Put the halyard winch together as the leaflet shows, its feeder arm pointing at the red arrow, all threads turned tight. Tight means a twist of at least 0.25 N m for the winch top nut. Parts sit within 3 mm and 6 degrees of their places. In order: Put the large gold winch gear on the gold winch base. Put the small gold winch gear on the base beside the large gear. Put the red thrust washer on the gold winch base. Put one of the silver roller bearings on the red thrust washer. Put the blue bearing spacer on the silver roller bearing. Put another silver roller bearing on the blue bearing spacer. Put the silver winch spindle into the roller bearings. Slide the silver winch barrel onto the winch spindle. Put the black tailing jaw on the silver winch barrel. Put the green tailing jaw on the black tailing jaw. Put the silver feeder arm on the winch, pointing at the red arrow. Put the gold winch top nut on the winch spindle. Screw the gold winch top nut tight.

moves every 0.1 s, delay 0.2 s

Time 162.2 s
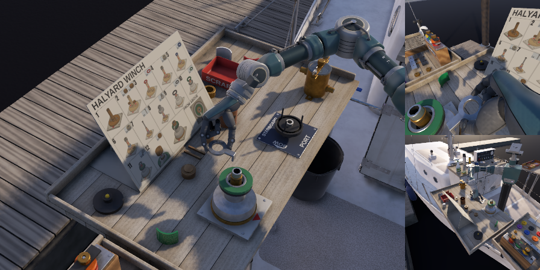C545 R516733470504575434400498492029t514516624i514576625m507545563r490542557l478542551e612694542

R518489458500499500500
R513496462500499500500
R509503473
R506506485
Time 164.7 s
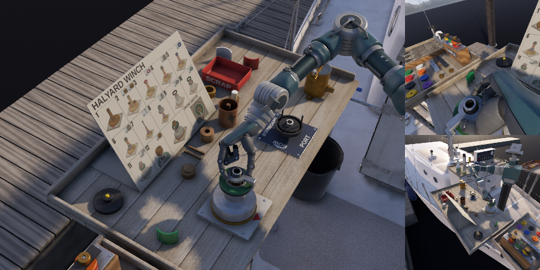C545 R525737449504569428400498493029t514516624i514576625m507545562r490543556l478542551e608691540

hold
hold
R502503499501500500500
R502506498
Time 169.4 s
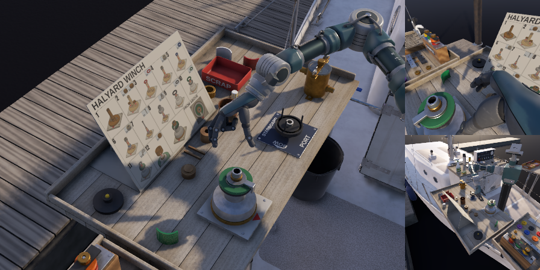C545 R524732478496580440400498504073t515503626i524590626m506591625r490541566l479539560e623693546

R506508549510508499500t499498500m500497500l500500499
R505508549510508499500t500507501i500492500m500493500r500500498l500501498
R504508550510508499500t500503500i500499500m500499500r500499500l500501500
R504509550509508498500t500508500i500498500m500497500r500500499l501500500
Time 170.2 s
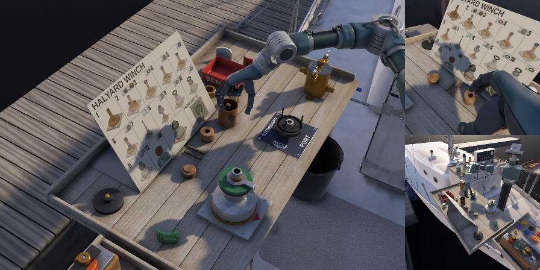C545 R528740521489593464403498524062t515508625i524585626m506585625r490540565l479539559e639699549

R499511550510507497500e498498499
R497512549510506497500e495496498
R493514548510506497500e488496498
R488516545509506497500e480494497
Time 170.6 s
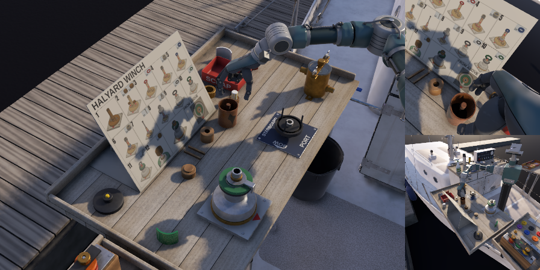C545 R528745544491597479406499534064t515507625i524586626m506586625r490540566l478539560e638698549

R479518540509505497500
R471519535510504497500
R467521526509503497500
R469520518507502498500
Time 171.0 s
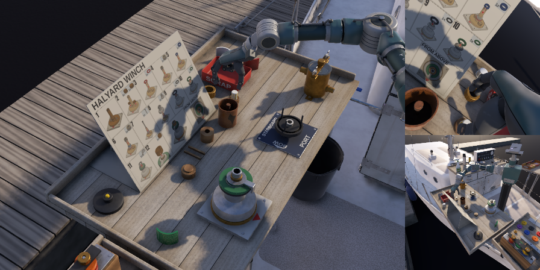C545 R522753564495600492409499541064t515507625i524586626m506586625r490540566l478539560e626695547

R478517510504501499500
R489513503502501500500
R496507499
hold
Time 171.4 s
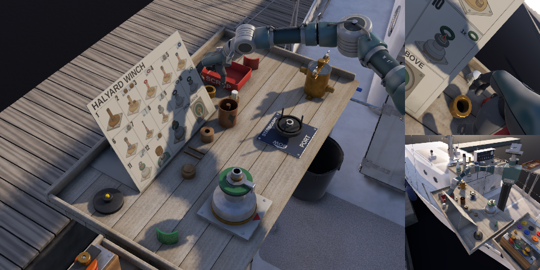C545 R510761572499600500410499544064t515507625i524586626m506586625r490540566l478539560e612696543

R501499498
hold
hold
hold
hold
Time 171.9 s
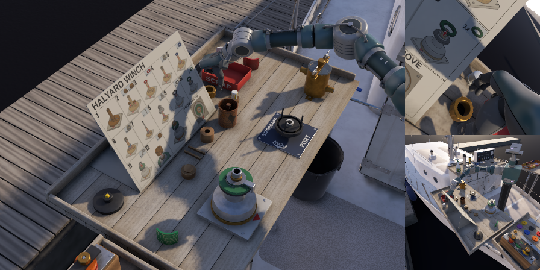C545 R509762572498600501410498544064t515507625i524586626m506586625r490540566l478539560e612696542

R501498498
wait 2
R502499498
hold
R501503498t500503500i500496500m500495500
R501510498
R501514498t500503500i500496500m500495500
R501512498t500503500i500495500m500495500
R501508498t500503500i500495500m500495500
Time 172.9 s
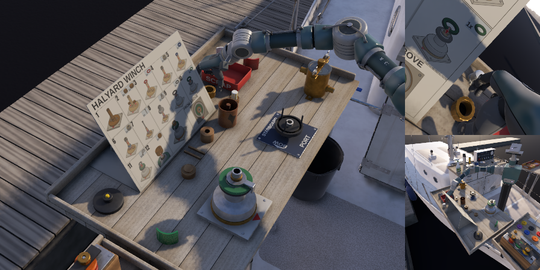C545 R509766572498600501410498544058t515510625i524583626m506582625r490540566l478539560e611698542

R501504498t500503500i500495500m500495500e495499497
Rt499504500i500495500m500495500e494498498
R501499499t499504500i500494500m500495500
Rt500504500i500494500m500495500
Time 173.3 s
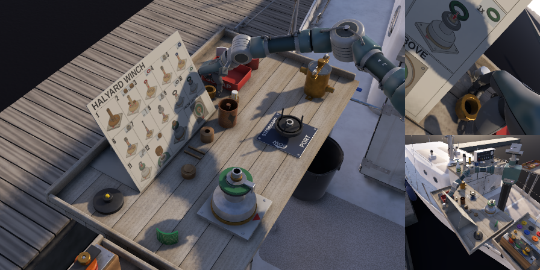C545 R509769572498600501410498544049t516513625i524577626m506576625r490540566l478539560e610698542

R502499498500500499500t500505500i500494500m500495500
R502499498t501507499i499497499m500497499l501500499
Rt501515497i499494498m500495497r500500497l501500497
Rt502522496i499491498m500492497
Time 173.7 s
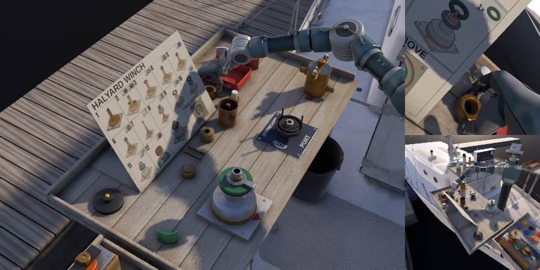C545 R509769572499600501410499544042t515515625i524572626m506571626r490540566l478539560e609698541

R501498498t501521496r500500497
R503494499t501521496i499488498m500490498r500500497l500500498
R505489499m500490497l500500498
R511483498500498501500r500500497l501501498
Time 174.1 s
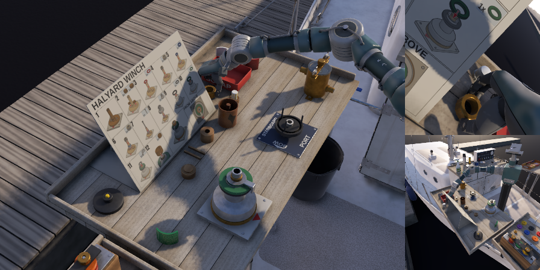C545 R509769572499600501410499544040t515517624i524573626m506572625r490540563l479539557e610697542

R517477495500495501500r500500497l501501498
R523472488500492500500
R526468478500488500500t502521496r500501497l500500498
R527468470500486500500
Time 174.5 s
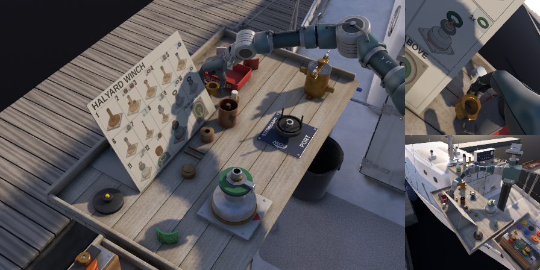C545 R514762571498600501408498540040t515517624i524572626m506571625r491540559l479540554e620696545

R525469464500485500500
R522472460500484499500r499501499l500501499
R519475456500483499500
R516477454499483499500
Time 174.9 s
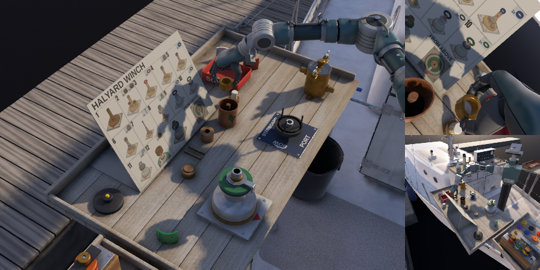C545 R525749558498600501402498520040t515517624i524572626m506571625r491541557l479540552e634696548

R514478453499484500500r500502499l500501499
R511480451499484500500
R508482450499484499500
R505484449500484499500
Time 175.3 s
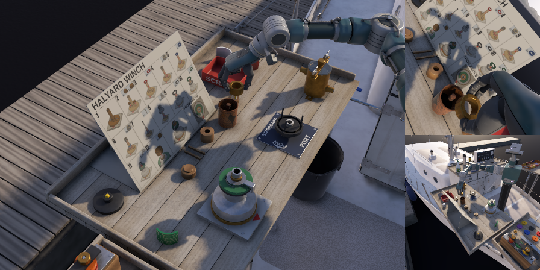C545 R531738536498600501400498492040t515517624i524572626m506571625r490543556l478542551e638697549

R503485449500484500500e488490497
R501487449499484500500e486488497
R500487449499484500500
R499490448500484500500
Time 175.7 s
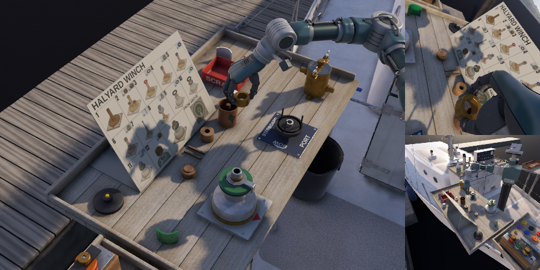C545 R532733517498600501404499472040t515517624i524572626m506571625r490543556l478542551e633693548

R498490448500485500500
R497491449499485500500
R497491449499485500500t503522496e474486490
R497492448500485500500e471485487
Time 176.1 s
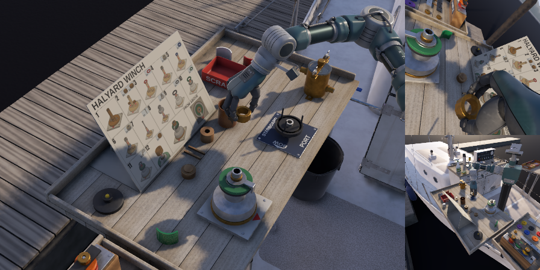C545 R530729494498600500413499450040t515517624i524572626m506571625r490543556l478542551e622688545

R497492448500485500500e469488485
R496494448500485500500e469489483
R496494449499485501500e469490481
R496496452499485501500e470492480
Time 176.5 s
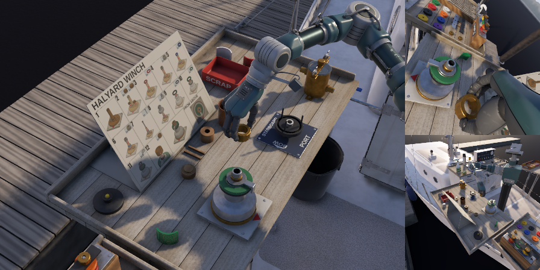C545 R528726472499600500427499431040t515517625i524572626m506571625r490543556l478542551e608682538

R497498456500486500500
R498501465500489500500
R499504477500493500500
R500504488
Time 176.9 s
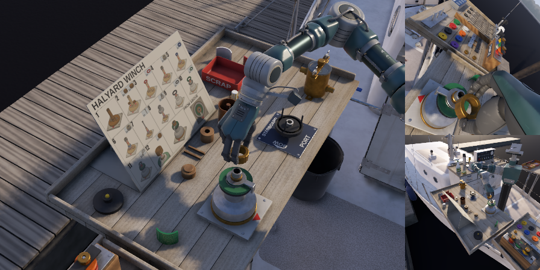C545 R526725452498600500444499417040t516517625i524572626m506571625r490543556l478542551e595679530

R501501495499499501500
hold
hold
hold
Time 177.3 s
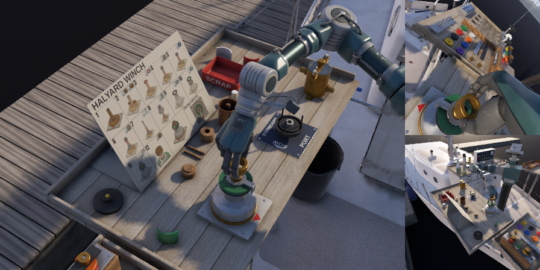C545 R525727448498600499448498415040t516517625i524572626m506571625r490543556l478542551e594680529

hold
hold
R500499500
hold
hold
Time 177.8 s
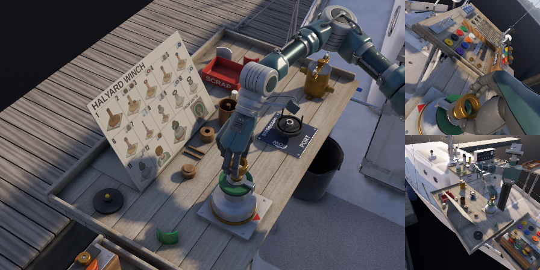C545 R525727448498600499448498415040t516517625i524572626m506571625r490543556l478542551e593680529

hold
R501503499500500499500
R501506500500500498500
R501508500
R501507499
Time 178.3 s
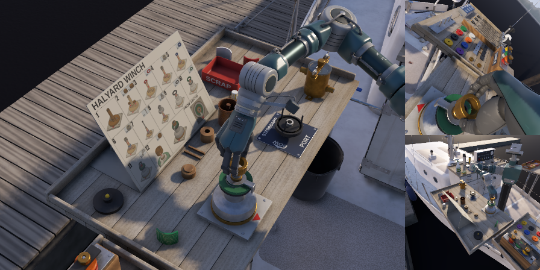C545 R525728448499600499448499415040t516517625i524572626m506571625r490543556l478542551e593681529

R501507499
R501507499
R501507499
R501505499
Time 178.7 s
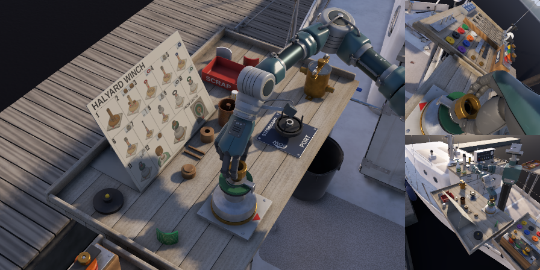C545 R525731449500600499448499415040t516517625i524572626m506571625r490543556l478542551e593682529

R501503498
R501503499
hold
R502501499
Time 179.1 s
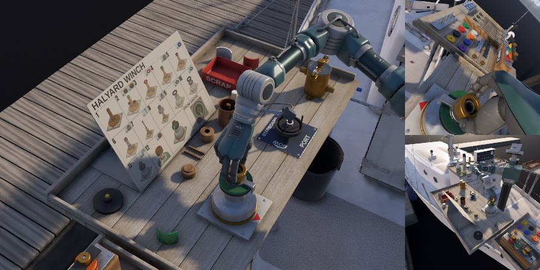C545 R524734448500600499448499415040t516517625i524572626m506571625r490543556l478542551e593683529

hold
hold
R502500499500511499500e503491500
R502500499501524499500
R502500499501533500500
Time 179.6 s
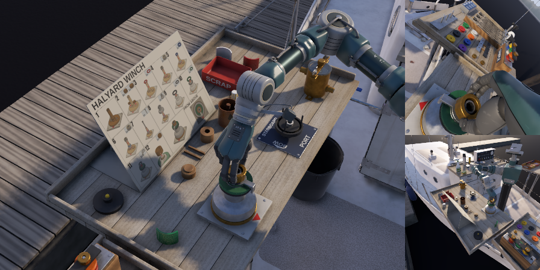C545 R524734448500600499442499418040t515517625i524572626m506571625r490543556l478542551e593682529

R502500500501537500500
R502500500501540500500
R502500499501543499500
R502499499501545499500
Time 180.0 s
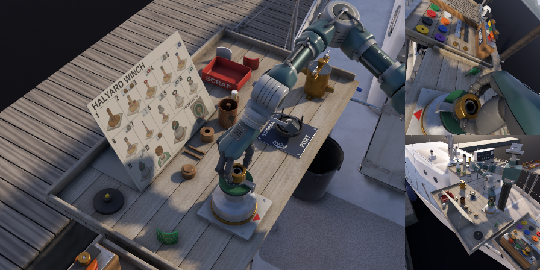C545 R525734449500600499413500452040t515517625i524572626m506572625r490543556l478542551e594673527

R502499499501548500500
R502499498501551500500
R502498498501552499500e475484457
R502498498501551499500
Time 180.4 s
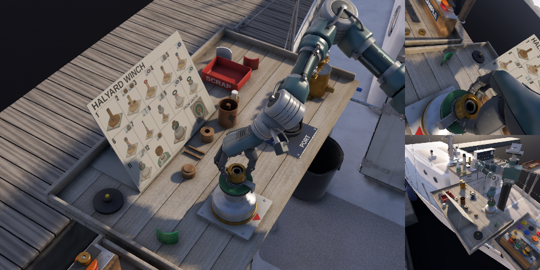C545 R525734449500600498402500518040t515517625i524572626m506572625r490543556l478542551e586667515

R502498498502551499500
R502498498501552499500e479498458
R502498498501552499500
R502499498501549499500e487498463
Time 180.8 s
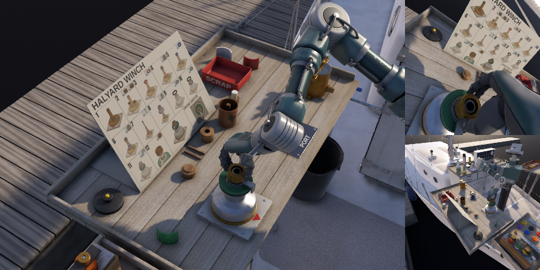C545 R525734449500600499442501581040t515517625i524572626m506572625r490543556l478542551e576664498

R501499498501541499500e493491466
R501498498501530500500
R501498498500516500500
hold
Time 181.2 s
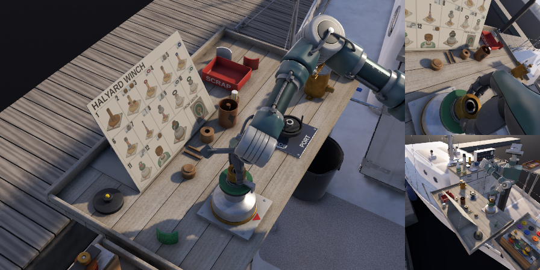C545 R525734449500600499504501600040t514517625i524572626m506572625r490543556l478542551e572662485

hold
R501499498t503515497i498491498m500493498
R501499499t501504500i500497500m500498500
Rt500499500i500501500m500501500
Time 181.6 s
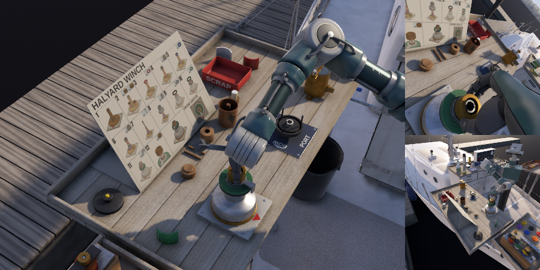C545 R525734449500600499512501599040t514517625i524572626m506572625r490543556l478542551e572662484

R501499499500499500500t500499500i500501500m500501500
R501499499500489500500t500499500i500502500m500502500e504495503
R501499499499477500500t500498500i500502500m500502500
R501499500499464500500t500495500i500507500m500507500r500499502l500499501
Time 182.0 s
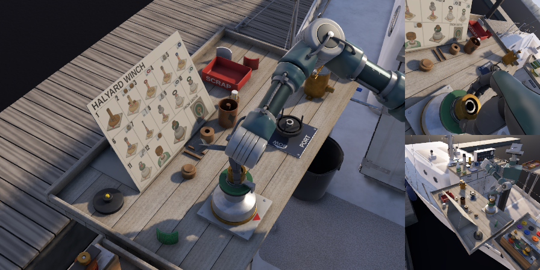C545 R525734449500600499510501600044t514515625i524574626m506574626r490543556l478542551e572661485

R500500500500455501500i500507499m500508499r500498504l500498503
R500500499500451501500t500498499m500506499r500497505l501498506e516495532
R501499498499450501500i499501500m500502500r500499506l500499504
R501499498499450500500t501501500e520504541
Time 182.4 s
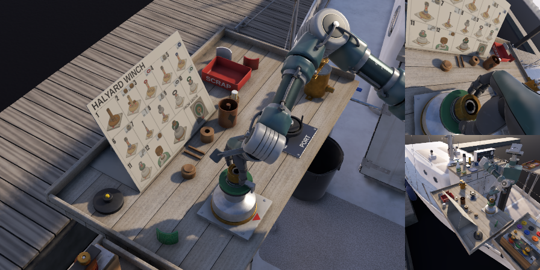C545 R525734449500600499454501589055t514511625i524581625m506581625r490542559l478541553e578659496

R501499498499450500500m500499500r500501503l500500502
R501500498499451501500r500500502e522515543
R501500499499451501500r500500502
R501500499499453501500l500500501e520519535
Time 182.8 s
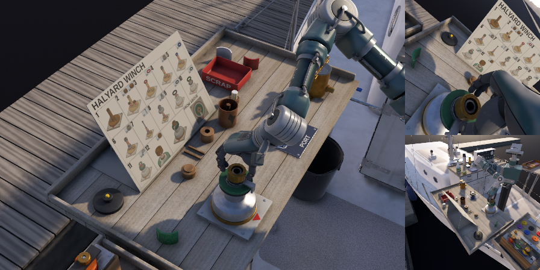C545 R525733449501600499406501533055t515512624i523581626m506582625r490541564l478540557e587662514

R500500499499456500500r500499501l500500501
R500500499499459500500
R500501499499461500500
R500500498499462501500l501499501
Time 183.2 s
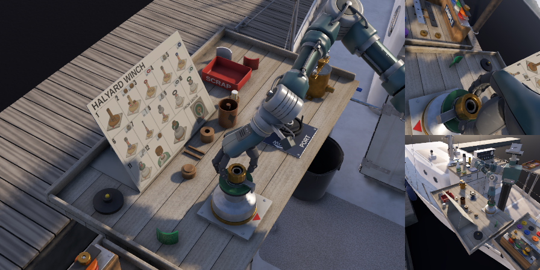C545 R525733449500600500406500465055t515512625i523581626m506581625r490540566l478540558e594670526

R501499498499462501500e495536509
R501499499499460501500
R501501500500457500500
R501500499500453501500
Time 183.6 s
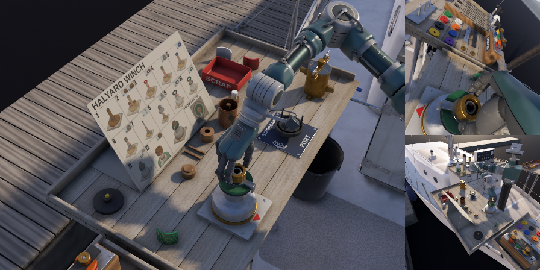C545 R525734448500600499440499420055t515512625i523581626m506581625r490540566l479539559e593683529

R502500497499450501500e475516479
R502500498499450501500
R502500498500450501500
R502500499500449501500e471505462
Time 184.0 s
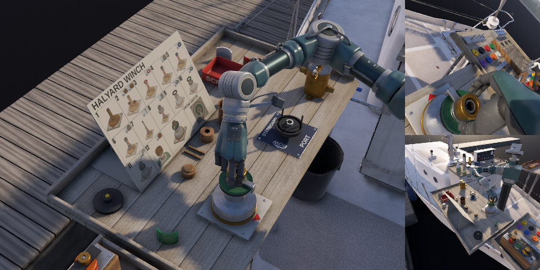C545 R525734448500600499507499400055t515512625i523581626m506581625r490540566l479539559e582691521

R502500499500454500500
R502499499500464500500
R502500499501477501500
R501500500501490501500
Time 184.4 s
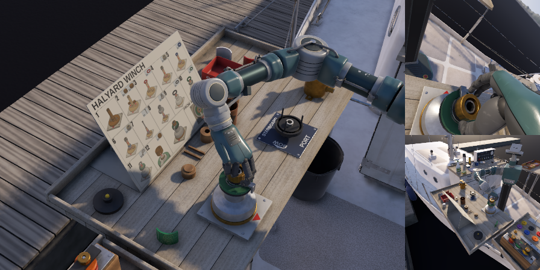C545 R525734448500600498569498428055t515512625i523581626m506581625r490540566l479539559e572693507

hold
R501499499
hold
hold
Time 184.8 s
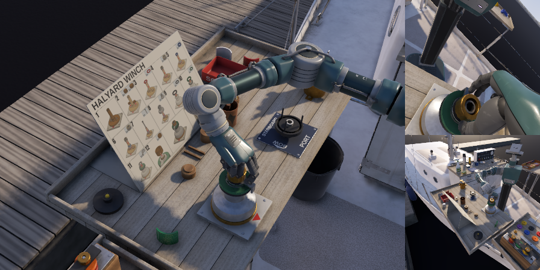C545 R525734448500600498579499439055t515512625i523581626m506581625r490540566l479539559e570693505

Rt500503500i500497500m500498501
Rt500505500i500495500m500495501
Rm500495500
Rt500505500i500494500m500494500
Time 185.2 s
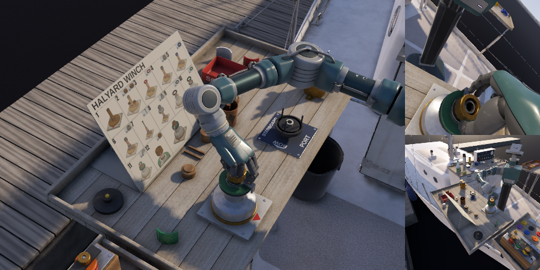C545 R525734448500600499579499439050t515514625i523579626m506579626r490540566l479539559e570693505

Rt500499500i500494500m500494500
Ri500494500m500495500
Ri500499500m500494500
R501499500500502500500t500509499i500496499m500497499
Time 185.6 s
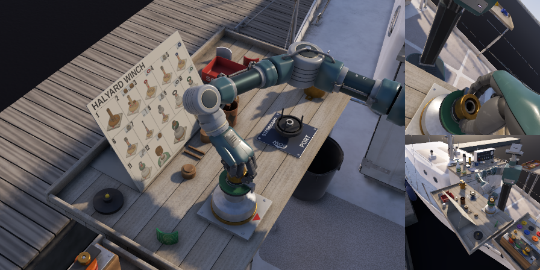C545 R525734448500600499579499438044t515514625i524573626m506572626r490540566l479539559e570692505

R500499500500511500500t501517498i499492498m500494498r500500497l500500498
R500500500501522500500t501522496i499489497m500491496e511498518
R501500499501535500500t502520496i499489497m499490496r500500497l501500497
R501499499501545500500t503521496i499487497m499488496r500500497l501501497e524497535
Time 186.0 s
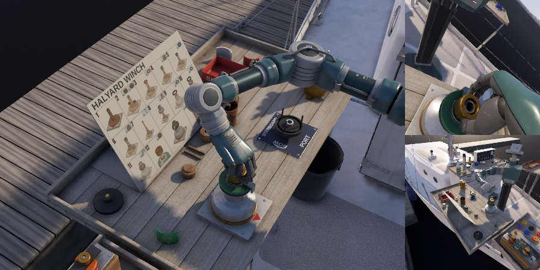C545 R525734448500600499568499426041t514517624i524572626m506572626r490540564l479539558e573692508

R500499499500549500500r500500497
R500499500500550500500r500500497l500500498e529492533
R501499500500550500500r500500497l500500498
R501500500500549500500e526483522
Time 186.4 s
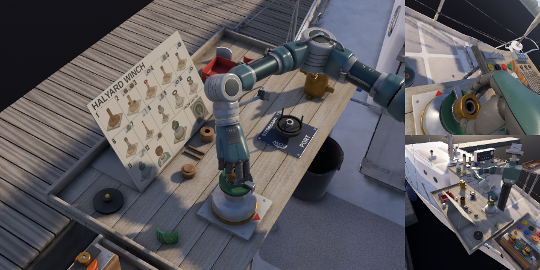C545 R525734448500600500504500400040t514517624i524572625m506571625r491540560l479540555e584690523

R501500500500546500500r500501498l500501498e522475514
R501500500500542500500
R501500500501540500500
R502500500501539500500t504521496r499501499l500501499e505476495
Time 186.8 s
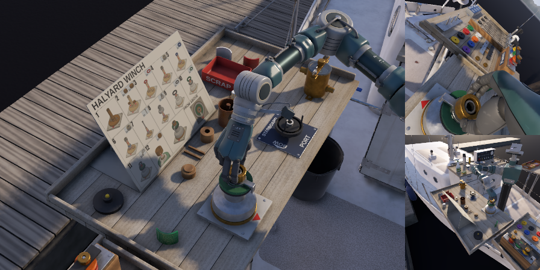C545 R525734448500600499440499420040t514517624i524572625m506571625r491540558l479540552e593681529

R502500499501539500500e500482493
R502500499501542499500e491495490
R502499499501545499500r500501499l500501499
R502499499501548500500
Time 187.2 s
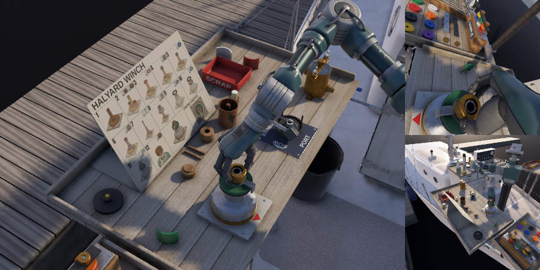C545 R525734449500600499406500467040t515517624i524572625m506571625r490541557l478541552e593674526

R502499499502550500500
R502499499502550499500e475484461
R502499499502550499500
R502499499502550499500e478487456
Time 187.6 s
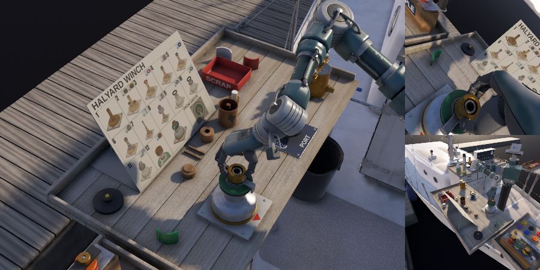C545 R525734449500600498408501538040t515517625i524572625m506571625r490542556l478542551e584668514

R502499499501550499500e481489456
R502499499501550499500
R502500498501549499500e484500463
R502500498501542499500e490493465
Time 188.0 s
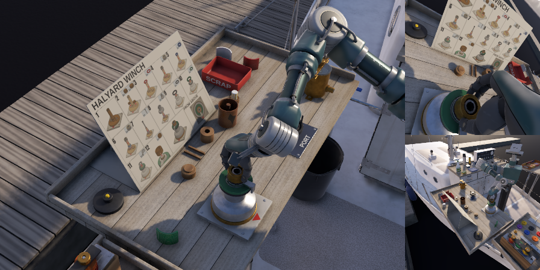C545 R525734449500600498458502591040t515516625i524572625m506571625r490542556l478542551e575664497

R502499498501533499500e495492472
R501499498501520499500
Ri497487497m501490497r500501499
R501499499
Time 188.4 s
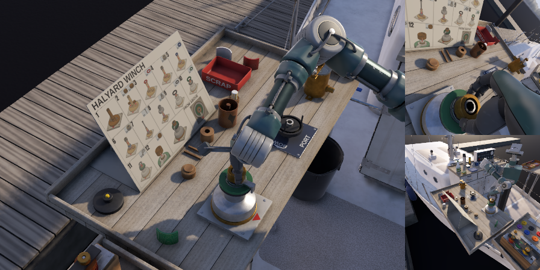C545 R525734449500600499506501600040t515517625i524572625m506571625r490542556l478542551e572662486

hold
Rt502519497i499489498m500492498
Rt501508499i500495499m500496499
R501499499500499501500t500499500i500501500m499500500
Rt500499500m500501500
R501500499500500500500t500499500i500502500m500502500
